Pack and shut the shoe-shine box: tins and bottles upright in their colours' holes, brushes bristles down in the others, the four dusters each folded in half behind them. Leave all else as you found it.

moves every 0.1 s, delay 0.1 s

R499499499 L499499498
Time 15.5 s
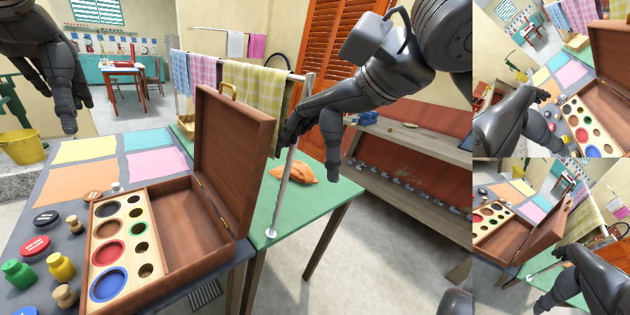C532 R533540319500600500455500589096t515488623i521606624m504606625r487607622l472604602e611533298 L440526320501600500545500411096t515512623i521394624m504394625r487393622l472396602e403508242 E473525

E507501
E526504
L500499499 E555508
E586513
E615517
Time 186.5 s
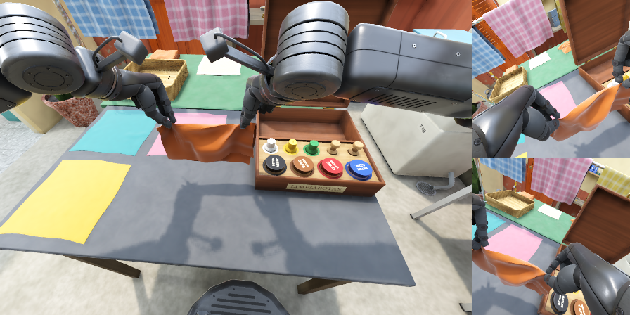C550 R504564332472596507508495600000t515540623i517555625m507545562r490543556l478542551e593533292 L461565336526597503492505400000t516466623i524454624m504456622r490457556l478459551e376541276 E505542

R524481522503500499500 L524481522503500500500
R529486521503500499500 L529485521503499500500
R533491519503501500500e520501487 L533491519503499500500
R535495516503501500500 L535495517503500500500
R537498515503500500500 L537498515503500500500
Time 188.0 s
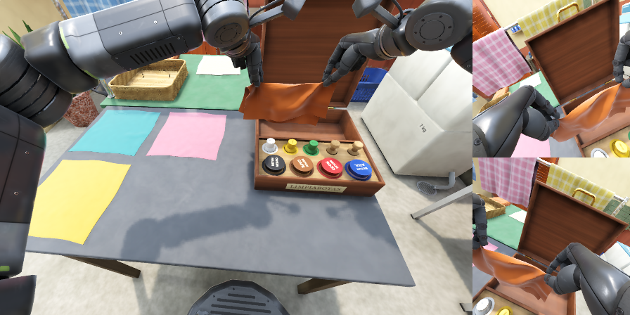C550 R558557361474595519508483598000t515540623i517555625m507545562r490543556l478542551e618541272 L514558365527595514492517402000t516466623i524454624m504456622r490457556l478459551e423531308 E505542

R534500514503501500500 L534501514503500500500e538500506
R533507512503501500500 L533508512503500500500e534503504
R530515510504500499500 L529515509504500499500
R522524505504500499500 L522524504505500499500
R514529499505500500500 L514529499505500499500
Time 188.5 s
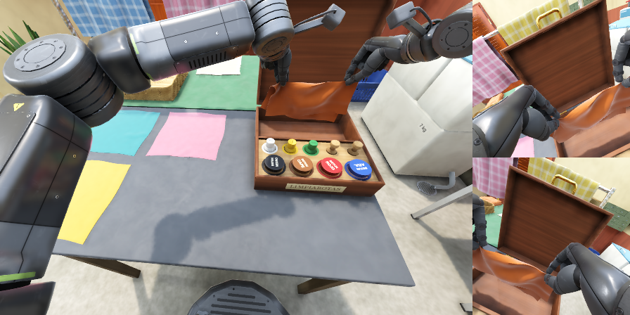C550 R576562368474594524508477597000t515540623i517555625m507545562r490543556l478542551e622545267 L532563372527594519492522403000t516466623i524454624m504456622r490457556l478459551e441532311 E505542

R507528494505500500500 L507528493504500499500
R504524490504500499500 L503524490504500499500
R501520487 L501520488503500499500
R500517487502500500500e507504487 L500516488502500499500e499506501
R499512489 L499513488502499500500
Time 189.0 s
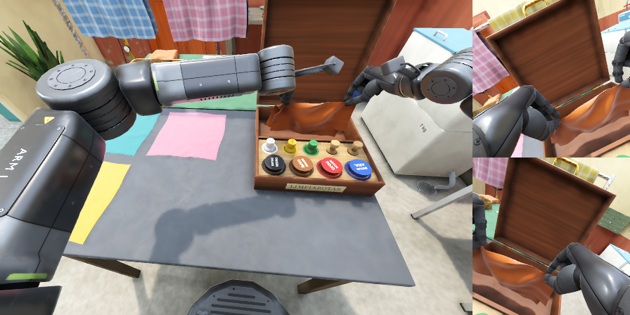C550 R580576365475592530508471595000t515540623i517555625m507545562r490543556l478542551e627553259 L536577368528592526492529405000t516466623i524454624m504456622r490457556l478459551e443540312 E505542

R499508490501500500500 L499508490
R498506492 L498506493
R498503495 L498503495
hold
R499499499
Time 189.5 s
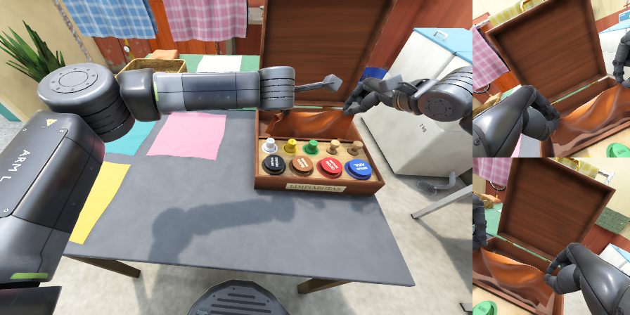C550 R579580361474591531508470595000t515540623i517555625m507545562r490543556l478542551e629554255 L536581365528592527493530405000t516466623i524454624m504456622r490457556l478459551e442542313 E505542

hold
hold
hold
hold
R498498499 L498499499
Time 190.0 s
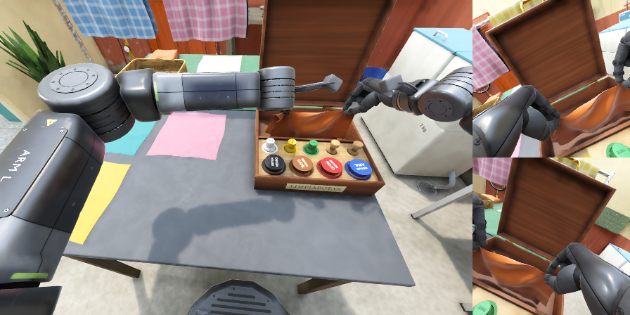C550 R579581361474591531508470595000t515540623i517555625m507545562r490543556l478542551e629554255 L536581365528592527493530405000t516466623i524454624m504456622r490457556l478459551e442542313 E505542

R497498499 L497499499
hold
hold
hold
L499498499501500500500
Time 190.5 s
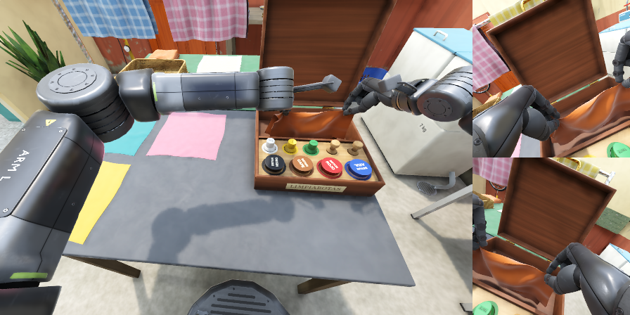C550 R579580361474591531508470595000t515540623i517555625m507545562r490543556l478542551e629554255 L535581365528592527493530405000t516466623i524454624m504456622r490457556l478459551e441542313 E505542

hold
hold
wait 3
R499500499501500500500 L499500499
R499502500 L499502499
R499505500 L499506500
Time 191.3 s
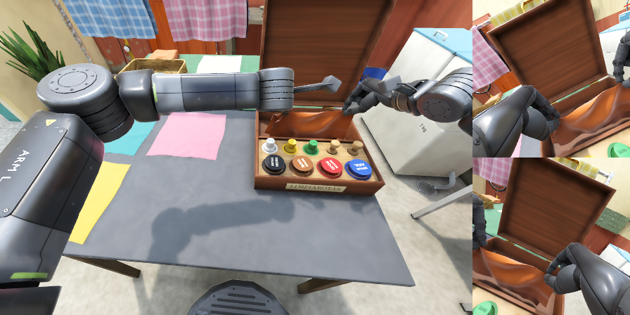C550 R579581361474591532508469595000t515540623i517555625m507545562r490543556l478542551e629554255 L535581365528592528493531405000t516466623i524454624m504456622r490457556l478459551e441542313 E505542

R498508500 L500508500501501500500
R498511501501500500500 L500511501
R498513502502500499500 L500513501501500499500
R499516503 L499517502502500499500
R499518504502500500500 L499519504502500500500e503510501
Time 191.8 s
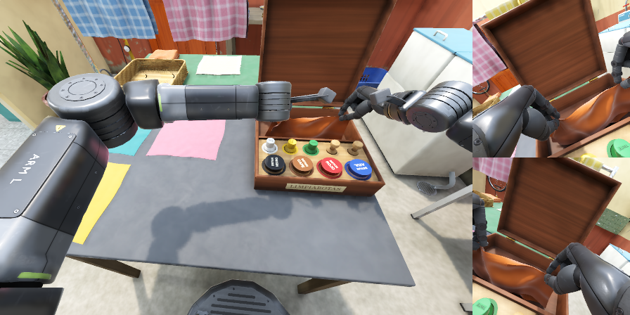C550 R579587362475591533507468594000t515540623i517555625m507545562r490543556l478542551e629556255 L536587366528591529492532406000t516466623i524454624m504456622r490457556l478459551e442546313 E505542

R500519507 L499519508e504509500
R500517510 L501517510501500500500e506510500
R500515512501500500500 L500515512
R500515513 L500515514
R500514515 L500514515
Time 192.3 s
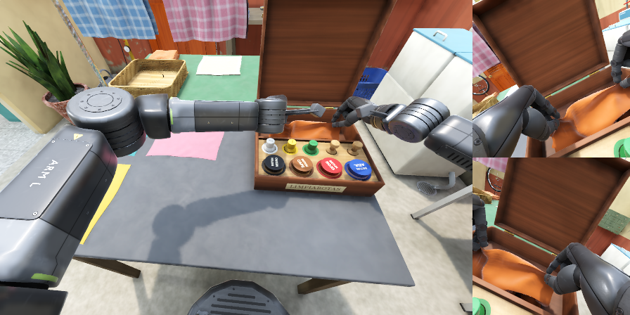C550 R579597368474590535508466594000t515540623i517555625m507545562r490543556l478542551e627560258 L536598372528591531492534406000t516466623i524454624m504456622r490457556l478459551e444551313 E505542

R500514515 L500514514501500500500
R500514514501500499500 L500514514
R500513514 L500513515
R500513515 L500514514501500499500
R501513515501501500500 L500513514
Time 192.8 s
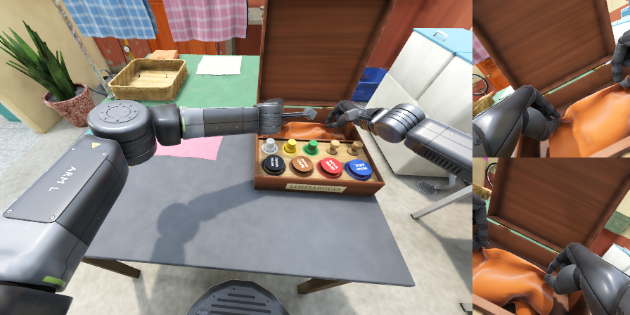C550 R580606376475590535507465593000t515540623i517555625m507545562r490543556l478542551e623564264 L537606380528591531492535406000t516466623i524454624m504456622r490457556l478459551e447557313 E505542

R500512513 L500513513e511507499
R500511512e492502511 L500511512
R500509510 L500508510
R500506508 L499507508
R499505505 L499505505
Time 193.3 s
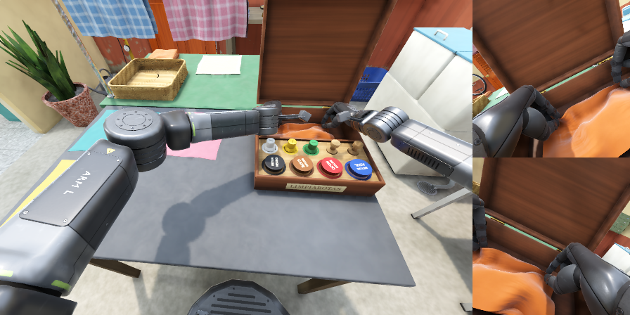C550 R581612383475590536508465593000t515540623i517555625m507545562r490543556l478542551e619566270 L537612387529590532492535407000t516466623i524454624m504456622r490457556l478459551e452561312 E505542

R499504503 L499503503501500500500
L499501502
L499501500
hold
hold
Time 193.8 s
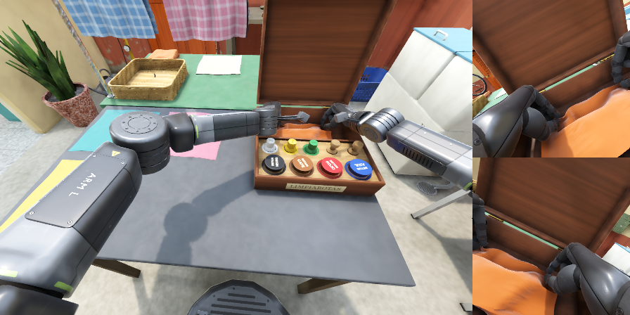C550 R581614385475590536508465593000t515540623i517555625m507545562r490543556l478542551e617567271 L537614388528590532492536407000t516466623i524454624m504456622r490457556l478459551e453563312 E505542

L499499499
R499499500
R500498502502500500500 L499498501501500500500
R500496503503500500500 L499497504503500500500
R500495504503500500500 L499496505503500500500
R499496504503500500500 L499496505503500499500
R499497503
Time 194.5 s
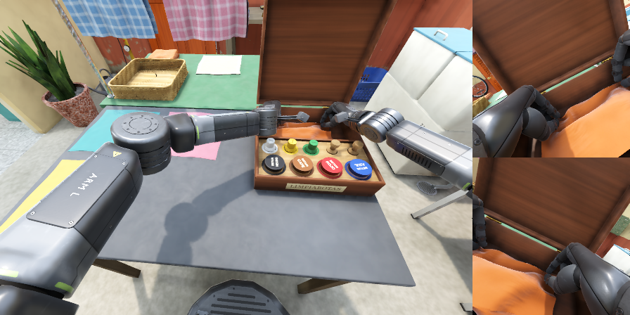C550 R581613386475589539508462592000t516540623i517555625m507545562r490543556l478542551e617568272 L537613390528589535492538408000t516466623i524454624m504456622r490457556l478459551e454563312 E505542

hold
hold
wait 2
Rt501515494i502485494m500500501r500499501 Lt502480493i496508496m501504497r500500501
R499499498t501506498i501494498m500499505r500498504l501498503 Lt501489497i499498500m502496500r500501504l500501501
Rt500495500i499505500m500499509r500498507l501498506 Lt500500501i501487501m502485502r500502508l501502506
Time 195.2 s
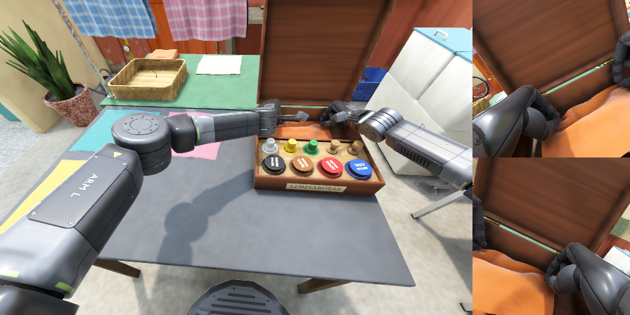C550 R581613387475588541508460591000t515540623i516555625m507545563r490543557l478542551e617568272 L537613391529589536493540409000t515465623i523454624m503456622r490457556l478459551e454563312 E505542

R499498498t500491501i499509501m500499509r500498508l501498507 Lt500505501i501488500m503482503r500501506l501502507
Rt500490501i499510501 L498498499t499508502i500484500m502482503r500501503
Rt500494501i499506501m500499503r500499503l500499503 L498497501t499505501i500491501m502483503r500500502l500500503
Ri500501500m500500502 Li500496500m502485502r500500502
Rr500500501 Lm501487502
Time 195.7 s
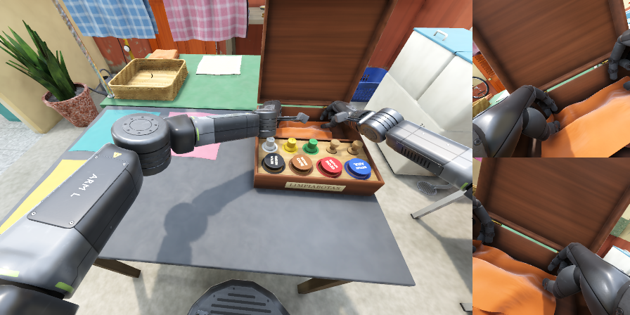C550 R581612387475588541508460591008t515530624i515564626m507543573r490540565l479539559e617568272 L538613390529588537493540409017t515470625i524436625m507439624r490459564l479461559e454564312 E505542

R498499499 Li500501500r500501502l500500501
R498499498 L497498500
R499498496 L497497499
R499498496 L497497498
R499498496 L498497498m499498501
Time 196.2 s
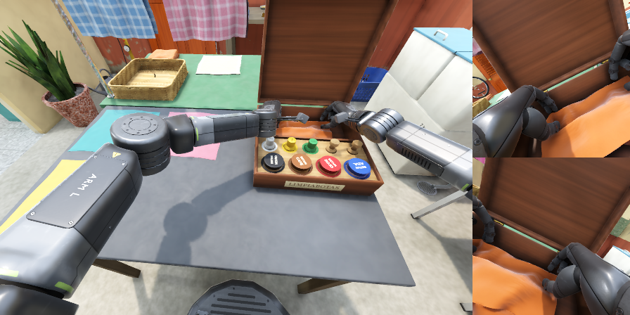C550 R581612386475588541508460591008t515530625i516563625m507544574r490540566l479539559e617568271 L537613390529588536493540409021t515470625i524437625m507431626r490460566l479461560e453564312 E505542

Lm499501501
L499498498m499502500
Lm500505499
Lm500505499
Lm500505499
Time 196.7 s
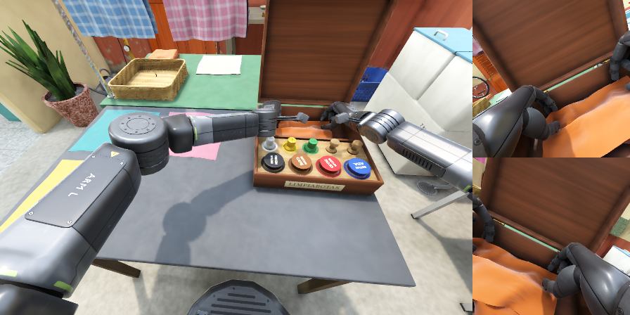C550 R581612386475588540508460591008t515530625i516563625m507544574r490540566l479539559e618568271 L537613389529589536493540409020t515470625i524437625m506433626r490460566l479461560e453563312 E505542

hold
R499497498 L499497498
R499494496 L499494497
R498489494499500500500 L498489495499499501500
R498484492 L497484492e498487502
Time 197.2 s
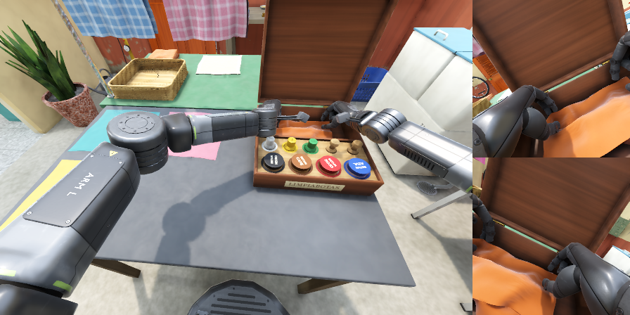C550 R581611385475588540508460591008t515530625i516563625m507544574r490540566l479539559e618568270 L537611389529589536493540408018t515470625i524437625m506437625r490460566l479461560e452563312 E505542

R496477490498499500500 L496477490498500501500
R495471488497500500500 L493472488497500501500
R491465486495500500500 L490466486496500501500
R485461484494500500500 L485461484494500501500e482473501
R476463486494500500500t500499500i500501500 L475463486493500501500t500501500i500498500m500498500e474472499
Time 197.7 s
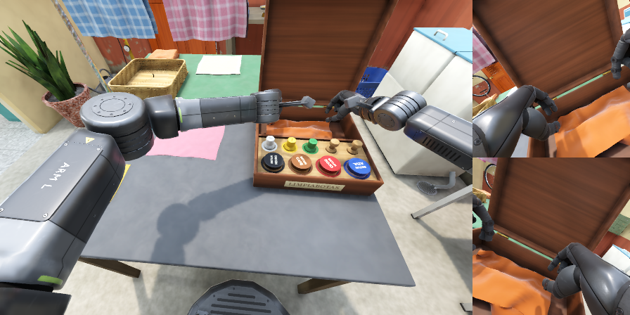C550 R578597379475590535508466594008t515530625i516563625m507544574r490540566l479539559e621562268 L534598383527591531493534406018t515470625i524437625m506437625r490460566l479461560e447554313 E505542

R463473490494500500500 L463473491494500500500e467480498
R453484496494499500500t500497500i500503500 L454485497494500500500t500503500i500497500m500497500
R449494501495500500500t500498500e479493526 L449494501495500501500
R447498503496500501500t500497500i500503500e476495527 L448499502496500501500t500503500i500498500m500497500
R447499502496500501500i499502500e473497527 L448500502496500500500m500498500
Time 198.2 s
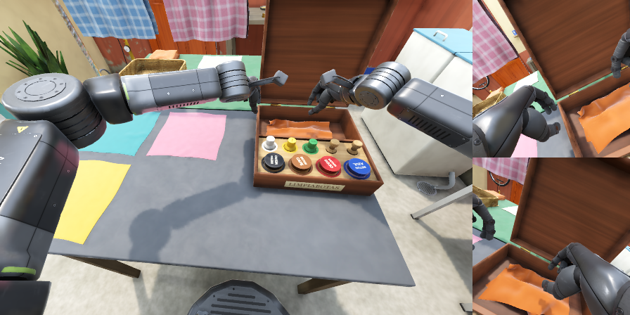C550 R557588376474593525508476597012t515527625i516566625m507544574r490540566l479539559e616555275 L512588380526594522493525403024t515473625i524434625m506434625r490460566l479461560e428545311 E505542

R449500502496500500500t500497500i499503500e470498528 L448500502495500500500t500503500i500497500m500497500
R448500502496500500500e467498527 L448499502496500500500
R448501502496500500500t500497500i500503500e465499526 L448501502496500500500t500503500i500497500m500498500
R447499502497500500500e463497524 L447500503496500501500
R449500502497500500500t500497500i500503500 L449501502496500501500t500503500i500497500m500497500
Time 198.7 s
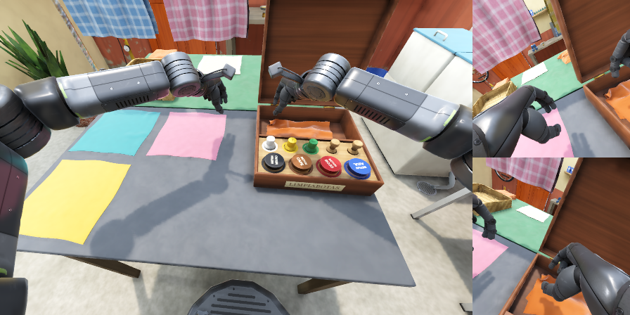C550 R529588378474595518508484598018t515524624i515570625m507544574r490540566l479539559e600553289 L484589381526596515493517402031t515476625i524430625m506430625r490460566l479461560e407544304 E505542

R449499503496500501500 L449499503496500500500i500498500m500498500
R450500502496500501500t500497500i500503500 L450501502496500500500t501503500i500497500m500497500e476500483
R449500502496500500500 L449501502496500501500
R450503502496500500500t500497500i500503500 L450504503496500501500t500503500i500497500m500497500
R452511502496500500500e452502510 L452511503496500501500
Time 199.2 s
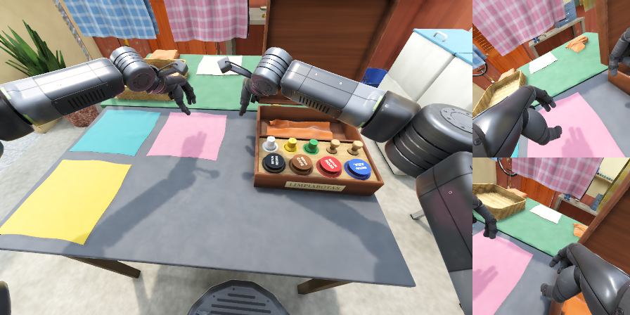C550 R501589379473596511508491599023t515520624i515574625m507544574r490540566l479539559e578553300 L457590383525597508492510401038t515480625i524426625m506426625r490460566l479461560e393545295 E505542

R457520502496500501500e455506507 L457520503497500502500
R463527501496500501500e459512503 L464527503498500503500
R472532500496500501500e465515501 L472531503498500504500
R480531500497500500500 L480530502499500503500
R487527500 L488527501499500502500
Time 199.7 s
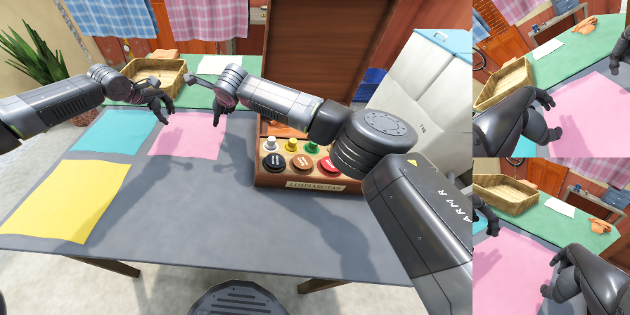C550 R481603380472596502508500600026t515519624i515575625m507544574r490540566l479539559e556557303 L436604385521598502492504400042t515481625i524425625m506425625r490460566l479461560e387550290 E505542

R492523499 L493522500
R497517499500500501500 L497517499
R500510499 L499511499
R501504499 L501505499
hold
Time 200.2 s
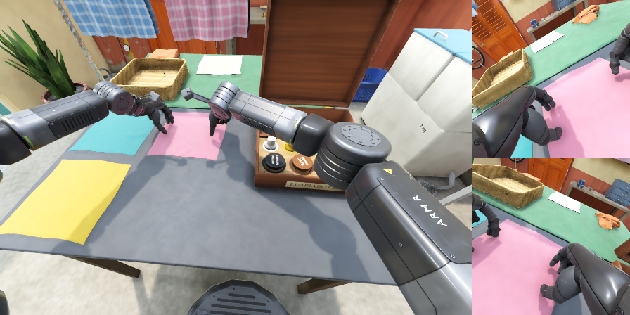C550 R477613381472596501508501600026t515519624i515575625m507544574r490540566l479539559e549563302 L433614385520598502492504400042t515482625i524425625m506425625r490460566l479461560e387555290 E505542

hold
hold
R501499499
hold
L503498499
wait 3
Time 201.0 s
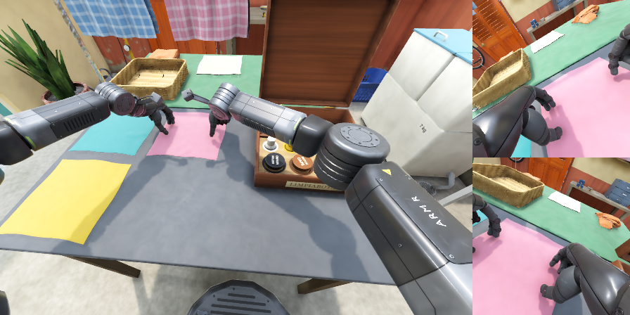C550 R477613381472596501508501600026t515519624i515575625m507544574r490540566l479539559e549563302 L434614385520598502492504400042t515482625i524425625m506425625r490460566l479461560e388555290 E505542

R501500498i500499500 L501499499i500501500
R501502498 L501501498
R501504499 L501504498
R501505499 L501505498
R501507498 L501506498
R502507498 L501505498
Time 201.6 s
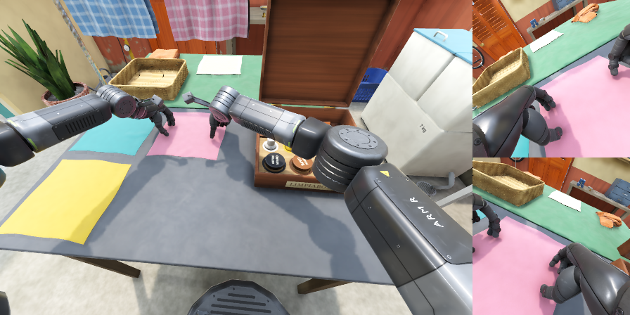C550 R477616380472596501508501600025t515518624i515574625m507544574r490540566l479539559e549564302 L434616385520598502492504400042t515482625i524425625m506425625r490460566l479461560e388556290 E505542

R502505499 L501504498e502499502
R501503499 L501504499
L501505499
Lt501500500
hold
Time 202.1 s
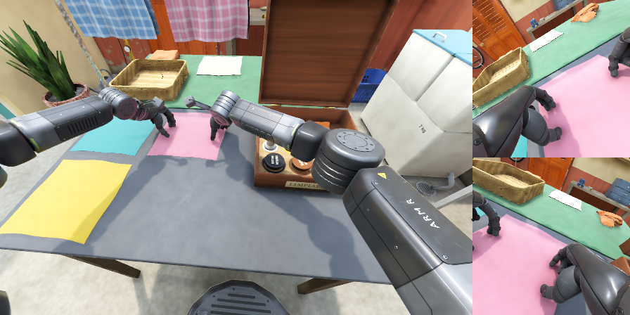C550 R478618381472596502508501600025t515519624i515575625m507544574r490540566l479539559e549566302 L434617386520598502492504400041t514482624i524425625m506425625r490460566l479461560e388556291 E505542

Lt501499500
Rt501503500i500497500 Lt501497500i500503500m500503500
Rt500505500i500495500 Lt501495500i500505500m500505500
Li500505500
Rt500505500i500494500 Li500505500m500505500
Rt500505500i500494500 Lt501499500i500505500m500505500
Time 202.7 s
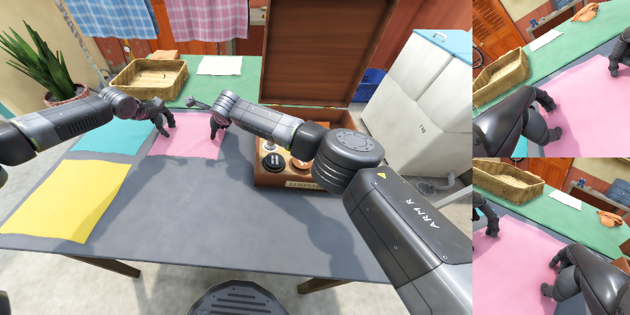C550 R477618381472596502508500600022t515521625i515574626m507544574r490540566l479539559e549566303 L434617386520598502492503400037t514481624i524430625m506428625r490460566l479461560e388556292 E505542

Rt500505500i500498500 Li500505500m500505500
Rt500505500 Li500505500m500506500
Rt500505500 Li500505500m500506500
Rt500505500 Li500505500m500506500
Rt500506499 Li500506500m500507499
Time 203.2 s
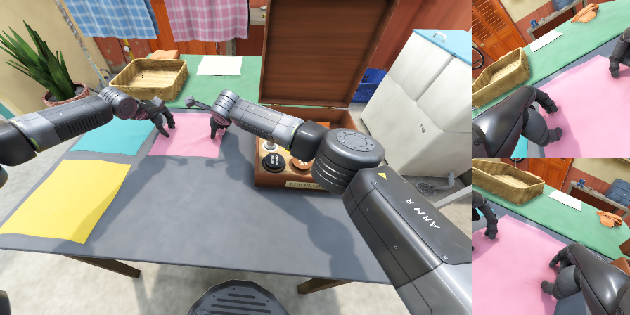C550 R477618381472596502508500600017t515526625i515574626m507544574r490540566l479539559e549566302 L434617386520598502492504400032t514483624i524438626m507432626r490460566l479461560e388556291 E505542

Rt500507499 Li500506500
Li500506500m499507499
Li500506500m499506500
Rt500503500 Li500506500m500506500
Lt501498500i500507499m500506499
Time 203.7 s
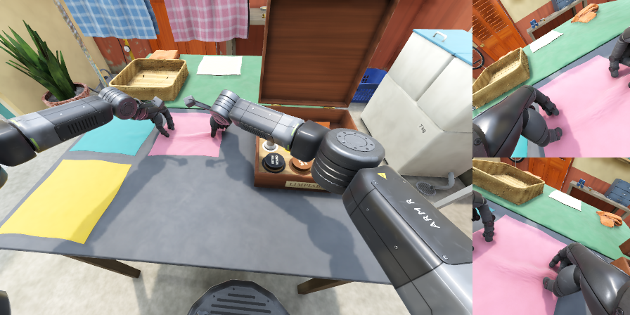C550 R477618381472596502508500600010t515533624i515573626m507544574r490540566l479539559e549566302 L434617386520598503492504400025t514482624i524447626m506437626r490460566l479461560e388556291 E505542

Rt500503500 Lm500507499
Rt500503500 L500505496
Rt499503500
Rt499503500 Lm499507499
Rt500503500 Lm499508499
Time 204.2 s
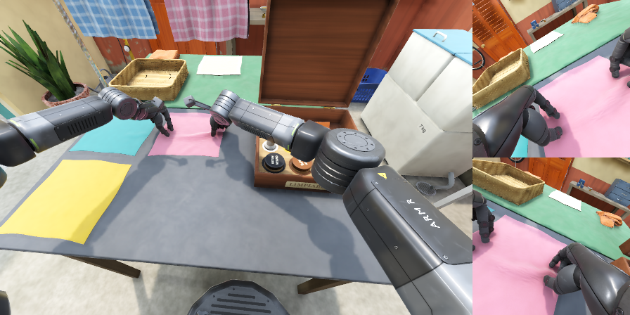C550 R477618381472596502508500600006t515537624i515573626m507544574r490540566l479539559e549566302 L434617386520598503492505400019t515481624i524454624m507439626r490460566l479461560e388556291 E505542

Rt500503500
Rt500503500 Lm500509498
Rt500503500 Lm500509498
Rt500505500 Lm500509498
Rt500505500 Lm499509498
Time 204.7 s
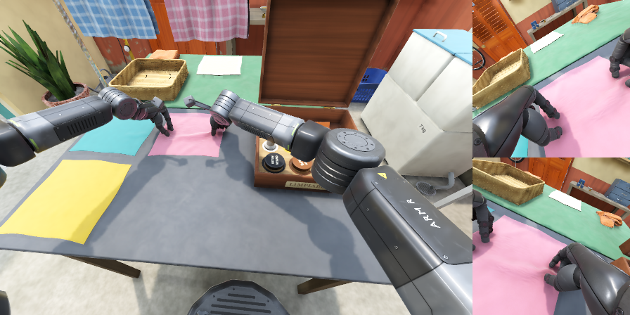C550 R477618381472596502508500600002t515542624i515573626m507544574r490540566l479539559e549566302 L434617386520598504492505400017t515481624i523454624m507443627r490460566l479461560e388556291 E505542

Lm499509498
Rt500504500 Lm499509498
Rt500507497i501489498m500500499r500500499l500500499 Lt500491499i500501499m499505497
Rt502518492i503477494m500500497r500500497l501500498 Lt501481497i498505498m498510495r500499498l500500498
Rt503524488i504470490l501500497 Lt502473493i497508496m498513493r500500497l501500497
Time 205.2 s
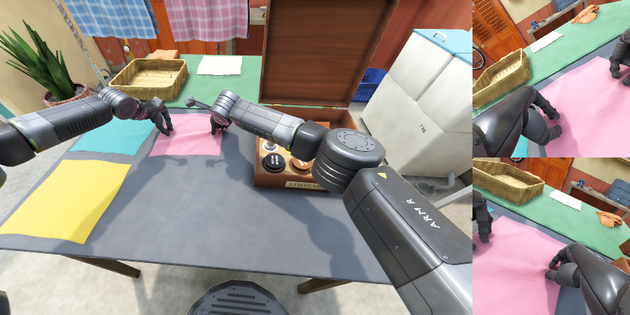C550 R478618381472596502508500600000t516550623i515570625m507544574r490540566l479539559e549566302 L434617386520598503492505400009t515476624i523457623m507447626r490460566l479461560e388556291 E505542

Rt502519491i503476492m500500497r500500497 Lt502476492i497507496m498514493r500500497
Rm500500497r500500497l501500497 Lt502481493m499511495r500500497l501499497
Rm500500497r500500497 Li496507496r500500497
Rm500500497r500500497l500501498 Lt502484494m499506498r500500497l500500498
Rm500500497r500500497l500500498 Li496509496r500500497l500500498
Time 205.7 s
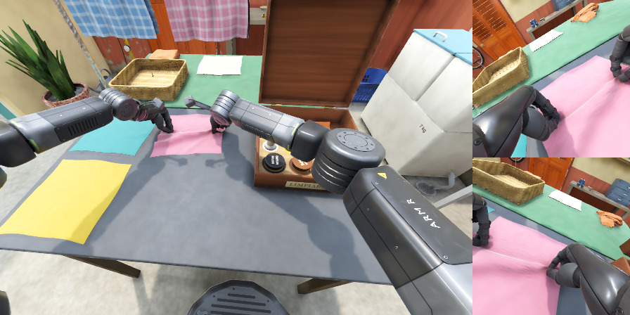C550 R477618381472596502508500600000t515552623i515566625m507544569r490540561l480539555e549566302 L434618385520598502492504400000t516463622i523456623m506458621r490460561l479460555e388556291 E505542

Rm500500497l500500498 Ll500500498
Rm500500497r500501498l500501498 Lt502483494m499506497r500499497l500499498
Rm500500497 Li495508496l500499498
Rm500500497r499501498
Rm500500497r499501499l500501499 Lt502483493r499499499l500499499
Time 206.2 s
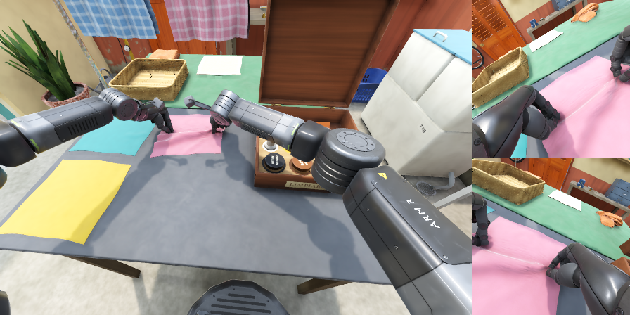C550 R477618381472596502508500600000t515552623i515566625m507545566r490541557l479540552e549566302 L434618386520598502492504400000t516461622i524456623m506460621r491459557l479459552e388556291 E505542

Lr499499499l500499499
Rm500500498r500502499l500501499
Lr500499499
hold
Lr500499499
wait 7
L500498498
L500495497499500499500
L500488497499500498500t501486495i496507497m499502499
L500484497499500497500t501489496i496505497m500501499
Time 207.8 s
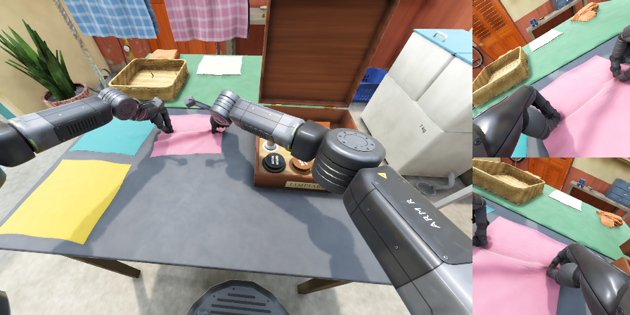C550 R477618381472596502508500600000t515552623i515566625m507546564r490543556l478542551e549566302 L434617385520598501492503400000t516461622i524456623m505461621r490457556l478458551e388556290 E505542

L500485497499500497500t501486495i496506497m499502499
L500489497499500498500t501484494i495509496m499503498
L501494498t501483493i497507496m500500498
Li497508496
Li498509495
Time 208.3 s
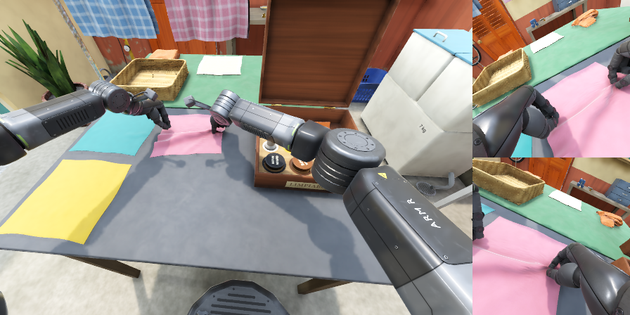C550 R478618381472596502508500600000t515552623i515566625m507546564r490543556l478542551e549566302 L433612384524597500492502400000t516461622i522453625m506460621r490457556l478458551e386554289 E505542

Lt500492497i499506497m500499500r500499498l500499498
Lt499501500i501502499m500495503
Lt499507501i502499500m500492504r500499499l500500499
Lr500501502l501501502
L501500499m500494503r500501504l501502504
